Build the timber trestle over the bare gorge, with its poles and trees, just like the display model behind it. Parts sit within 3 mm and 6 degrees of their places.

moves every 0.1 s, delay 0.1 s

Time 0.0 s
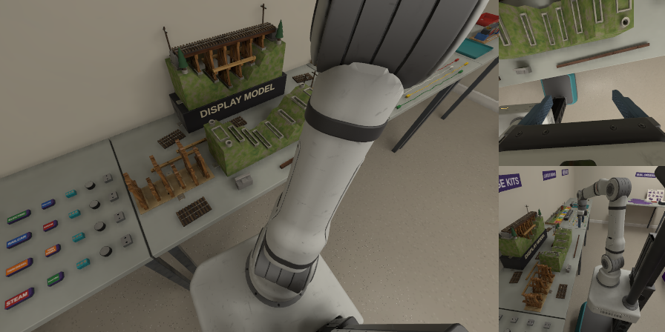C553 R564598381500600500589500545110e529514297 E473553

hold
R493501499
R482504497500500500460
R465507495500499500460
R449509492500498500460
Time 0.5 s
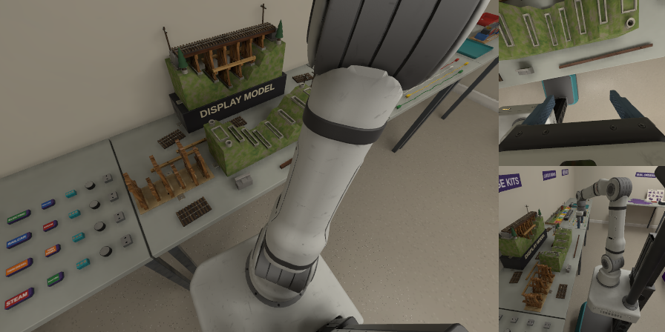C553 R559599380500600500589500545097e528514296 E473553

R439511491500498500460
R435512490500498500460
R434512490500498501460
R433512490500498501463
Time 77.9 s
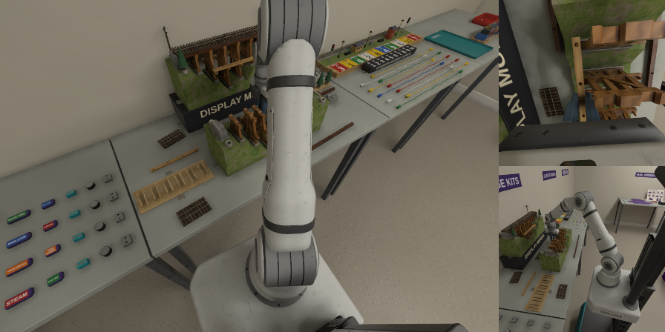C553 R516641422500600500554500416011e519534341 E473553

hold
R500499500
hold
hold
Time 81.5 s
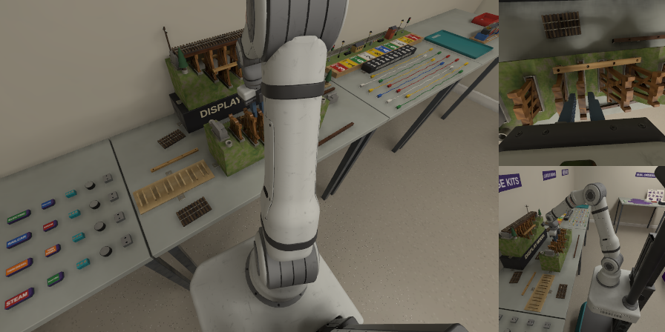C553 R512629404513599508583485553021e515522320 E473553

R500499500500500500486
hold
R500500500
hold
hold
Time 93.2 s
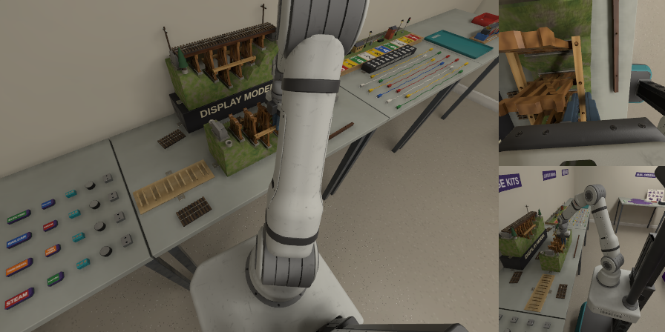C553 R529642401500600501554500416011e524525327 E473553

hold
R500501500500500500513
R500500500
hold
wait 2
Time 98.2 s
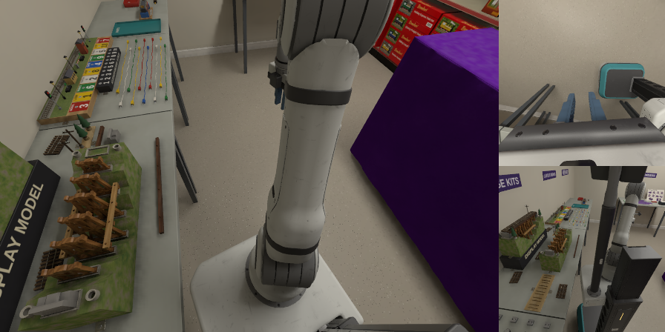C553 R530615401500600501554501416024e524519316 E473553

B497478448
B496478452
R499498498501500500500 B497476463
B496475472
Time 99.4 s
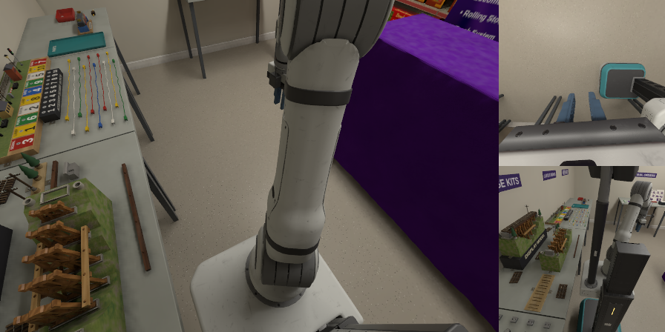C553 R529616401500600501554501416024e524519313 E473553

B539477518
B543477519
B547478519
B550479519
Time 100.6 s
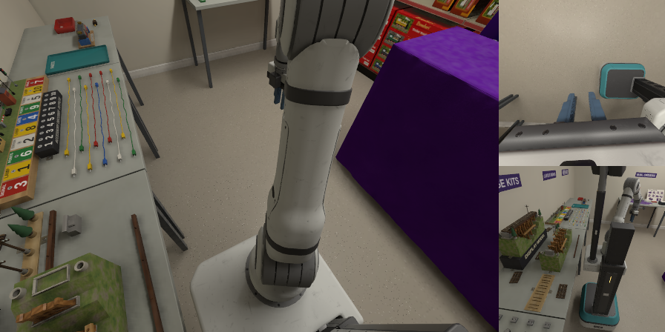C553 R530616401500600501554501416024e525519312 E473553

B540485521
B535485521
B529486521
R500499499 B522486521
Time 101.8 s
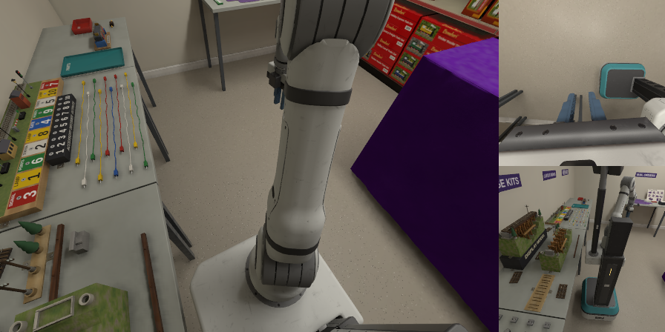C553 R529616400500600501554501416024e524519314 E473553

B500489562
B500489572
R499500500500499500500 B500489583
B500490593
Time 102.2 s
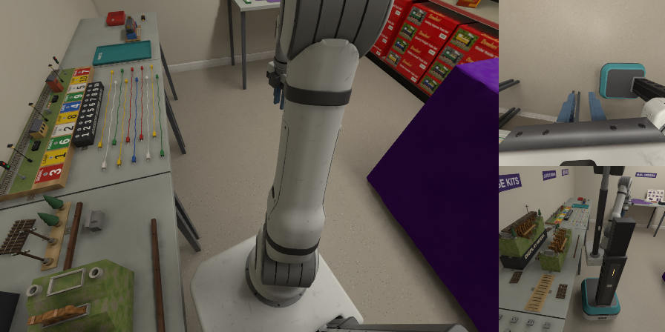C553 R529616400500600501554501416024e523519314 E473553

R498500500 B500491602
B499492610
B499493616
B500496618
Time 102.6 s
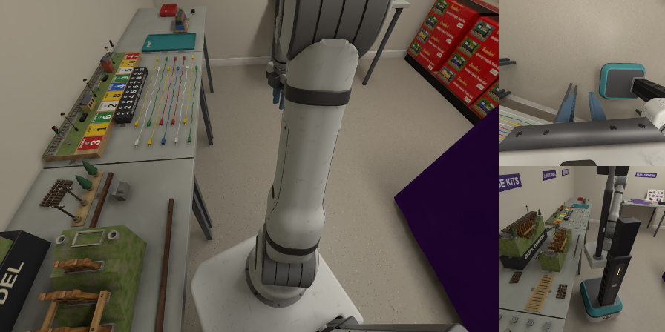C553 R528616401500600501555501416024e524519314 E473553

B499496622
B499496622
B500500620
B501501619
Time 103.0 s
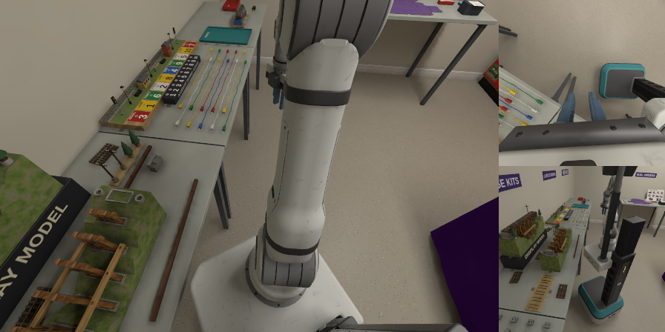C553 R528616401500600501555501416024e524519315 E473553

B499500620
R504499498 B501504613
B503507606
B500504602
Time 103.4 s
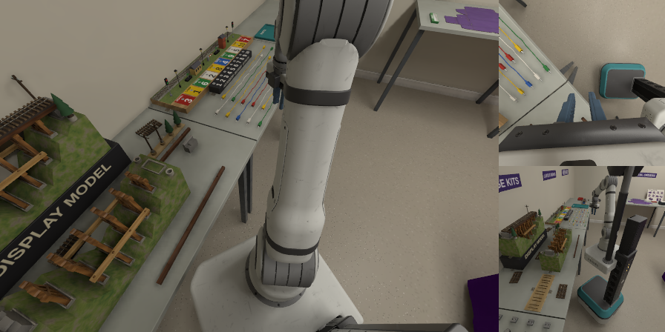C553 R529616400500600501555501416024e525519314 E473553

B501506595
B502511580
R495501502 B500508572
B500509565
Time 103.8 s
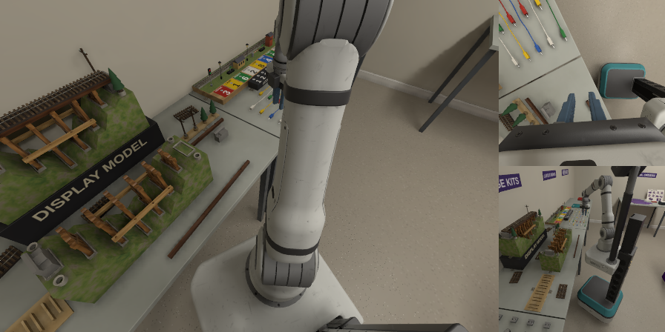C553 R529616400500600501555500416024e526519314 E473553

B501512552
R495501501 B499511541
B497511533
R504499499 B497513521
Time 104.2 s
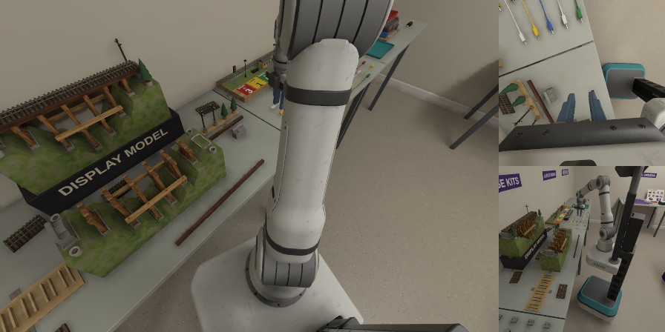C553 R529616401500600501555501416024e522519314 E473553

B500513513
R501500500500501500500 B509513509
B520513502
B527512491
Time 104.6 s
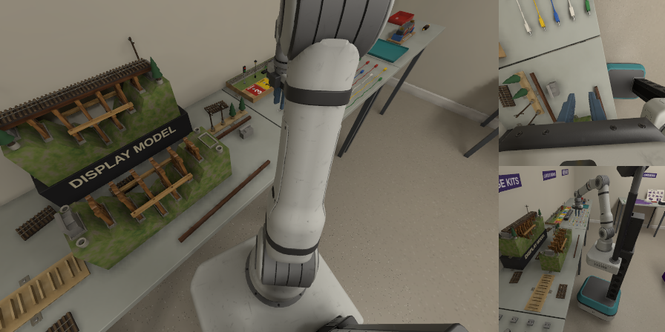C553 R529616401500600501554501416024e523519315 E473553

B525511483
B516511482
hold
hold
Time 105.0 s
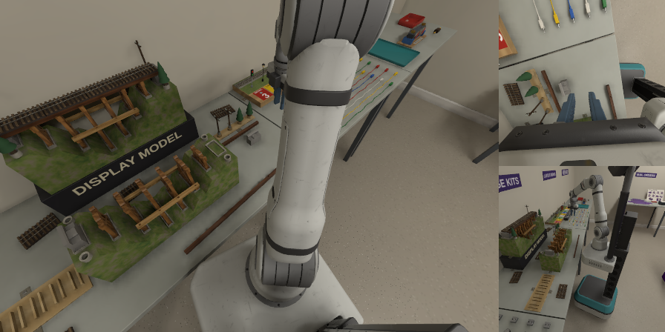C553 R529616400500600501554501416024e524519313 E473553

hold
hold
hold
hold
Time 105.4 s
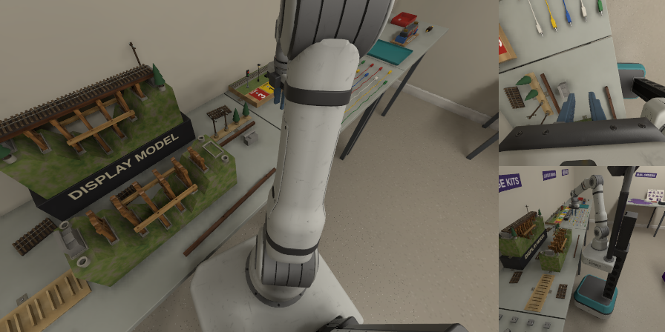C553 R529616400500600501554501416024e524519314 E473553

hold
hold
hold
hold
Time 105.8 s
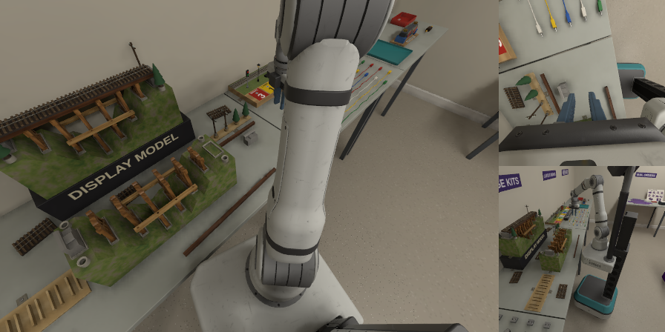C553 R529616400500600501554501416024e523519314 E473553

B500500500 E501500
E516502
E545506
E580511
B501500500 E475497
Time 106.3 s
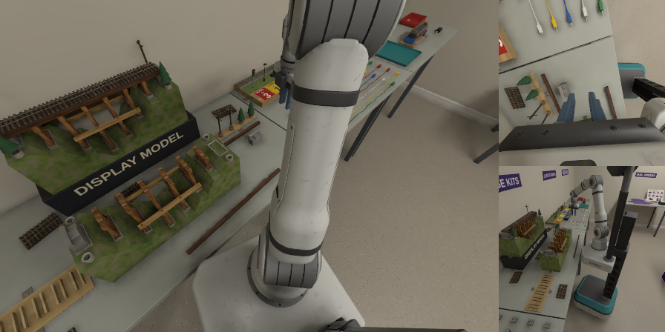C554 R538616399500600501549501413024e528519313 E476554

hold
hold
hold
hold
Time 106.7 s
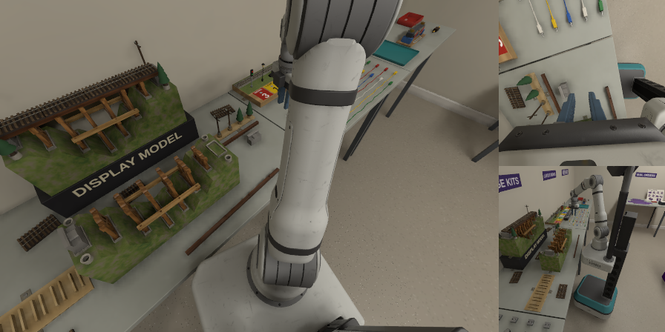C553 R526616401500600501555501417024e522519314 E472553

R494509502499499501500
R486520505497497503500
R476535509495495505500
R470545511494494506522
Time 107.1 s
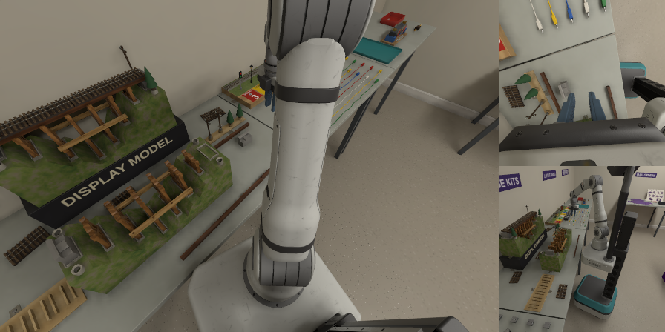C553 R520622402497600498559500419024e520522321 E471553

R465551512494493507500
R465551512495493507500
R469546510495494506500
R476539508496495505500
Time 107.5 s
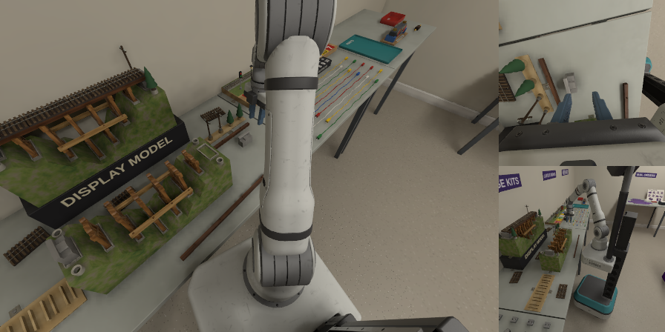C553 R508640406490599490565499424042e517529334 E471553

R485529505498497504500
R493520502
R498509500500499501500
R500503500
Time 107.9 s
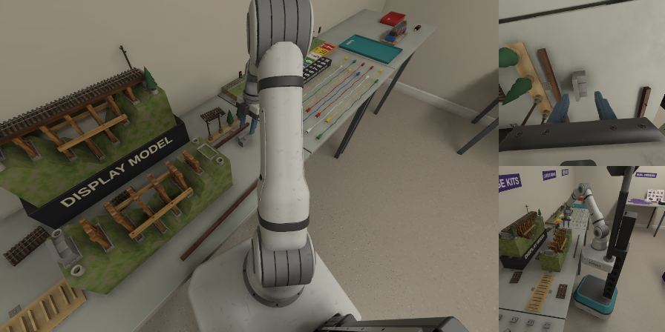C553 R500653409485598486569500428046e514537344 E471553

hold
hold
hold
hold
R497507499
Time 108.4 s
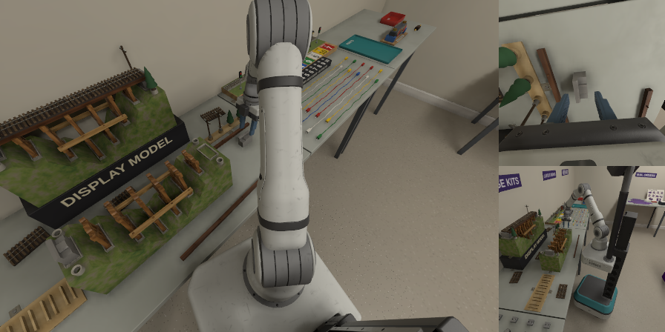C553 R500654409485598485570500428046e515537344 E471553

R495515497
R495523497500499500500
R498526499
R499522500
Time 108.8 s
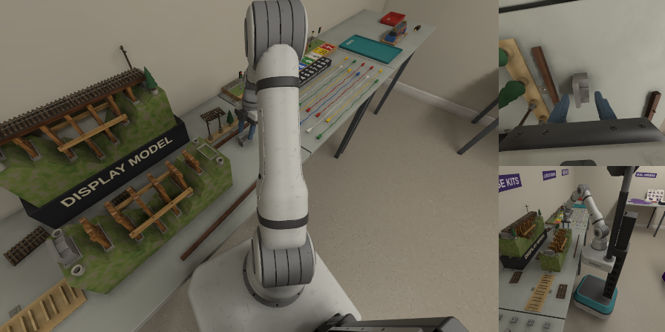C553 R499661408485598485570500429046e514539347 E471553

R500515500
R500507500
hold
hold
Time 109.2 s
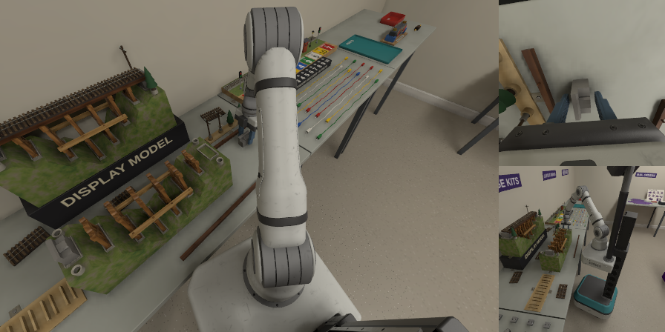C553 R499666408485598485570500429046e513542350 E471553

R500500500500500500474
hold
hold
hold
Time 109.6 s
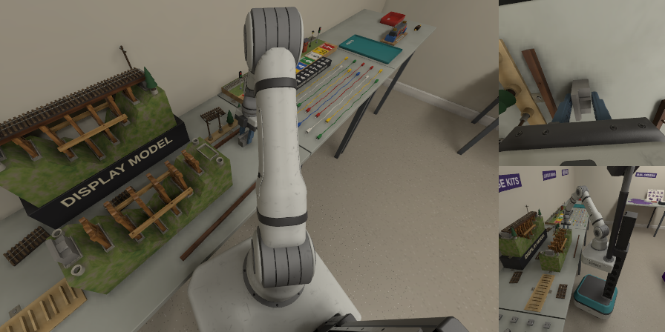C553 R499666408485598485570500429028e513543350 E471553

hold
hold
hold
R500499500500500500490
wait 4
R499488498500501500500
R498475496500504500500
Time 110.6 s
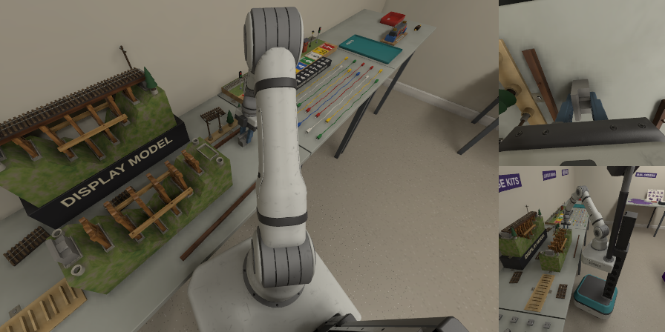C553 R499665408485598485570500428028e513542349 E471553

R492461487501512498500
R486453477501522497500
R480448468501530497500
R478448464501535497500
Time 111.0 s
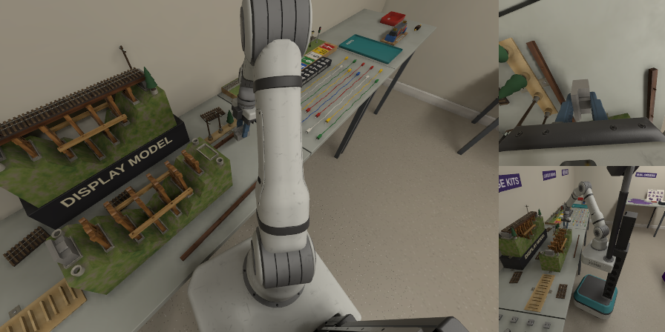C553 R494647400485599491547499412028e512529333 E471553

R477450463500536498500
R476450462500537499500
R476453461501538500500
R476458460501539500500
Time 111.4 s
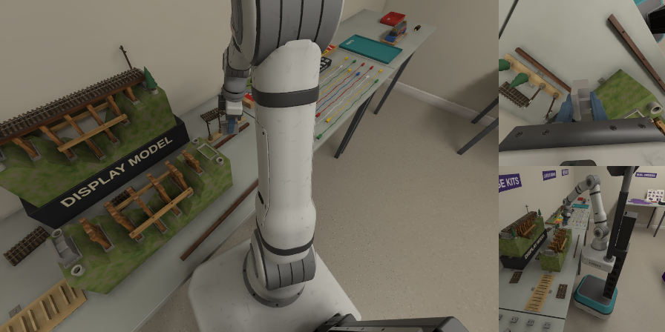C553 R484626385485599501497501400028e512517308 E471553

R475471460501540502500
R475484462501540503500
R478498466500535503500
R482506472500529503500
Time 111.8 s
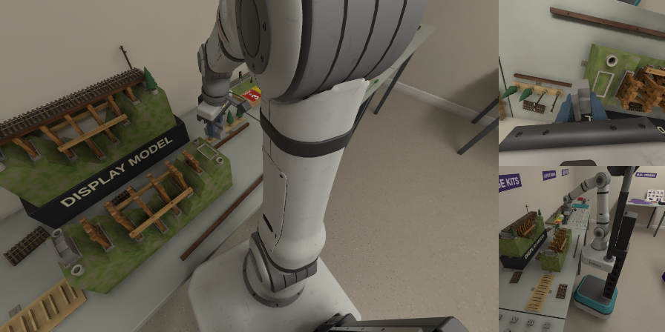C553 R474618369485598511446501416028e515513289 E471553

R488512482500520503500
R494513490500511502500
R498509496500504501500
hold
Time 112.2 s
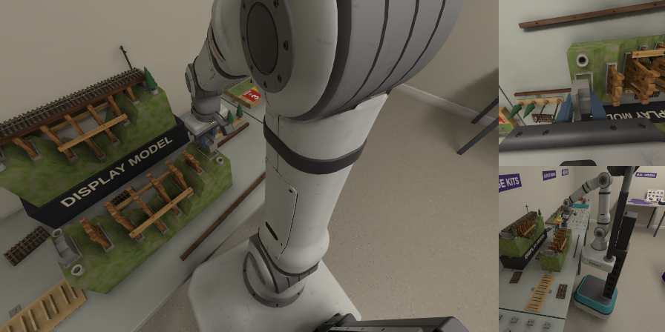C553 R470623364485598514431500428028e515513286 E471553

hold
hold
R500500500
R499502499
R498504498
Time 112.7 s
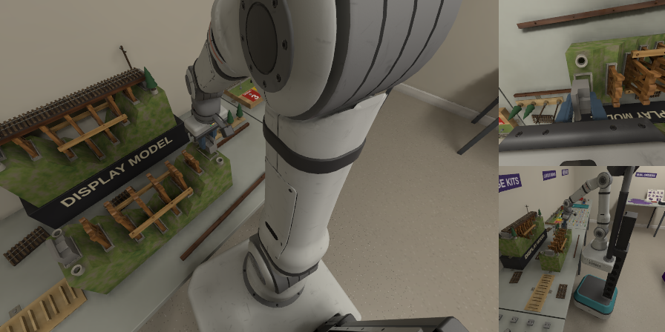C553 R470623364485598514431500428028e515513287 E471553

R497504498
R497504499501499500500
R498505499
R499506499
